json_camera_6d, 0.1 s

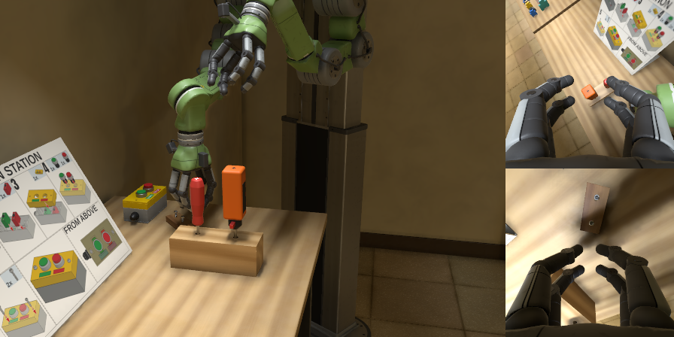R -144 83 1342, 0 95 31, 70 -23 68, 18, tips 18 -17 147, 18 17 146, -18 17 147, -18 -17 147. L -49 -173 1131, -33 90 -28, -67 -1 74, 48, tips 19 32 147, 18 -32 147, -18 -32 146, -18 32 147. Base. Camera 579, 0 -95 -31
{"right": {"position": [-0.144, 0.083, 1.342], "rotation": [-0.713, -0.217, 0.667, 0.701, -0.226, 0.676], "gripper": 0.018, "thumb": [0.018, -0.017, 0.147], "index": [0.018, 0.017, 0.146], "middle": [-0.018, 0.017, 0.147], "ring": [-0.018, -0.017, 0.147]}, "left": {"position": [-0.049, -0.173, 1.131], "rotation": [-0.663, -0.433, -0.610, -0.672, -0.015, 0.740], "gripper": 0.048, "thumb": [0.019, 0.032, 0.147], "index": [0.018, -0.032, 0.147], "middle": [-0.018, -0.032, 0.146], "ring": [-0.018, 0.032, 0.147]}, "base": [0.000, 0.000, 0.000]}

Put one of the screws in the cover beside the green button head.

{"right": {"position": [-0.148, 0.087, 1.349], "rotation": [-0.713, -0.217, 0.667, 0.701, -0.226, 0.676], "gripper": 0.018, "thumb": [0.018, -0.017, 0.147], "index": [0.018, 0.017, 0.147], "middle": [-0.018, 0.017, 0.147], "ring": [-0.018, -0.017, 0.147]}, "left": {"position": [-0.049, -0.173, 1.131], "rotation": [-0.663, -0.433, -0.611, -0.672, -0.015, 0.740], "gripper": 0.048, "thumb": [0.019, 0.032, 0.146], "index": [0.018, -0.032, 0.146], "middle": [-0.018, -0.032, 0.146], "ring": [-0.018, 0.032, 0.146]}, "base": [0.000, 0.000, 0.000]}
